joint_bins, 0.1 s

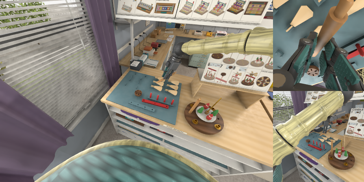R joints 117 14 50 82 -42 -62 101, 816 46 167, -11 20 -97, -84 -55 -1, 17. Torso joints 670. Camera 125 30 660, 64 26 -72, 38 -93 0

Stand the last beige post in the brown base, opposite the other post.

134 133 124 137 120 128 122 18 128
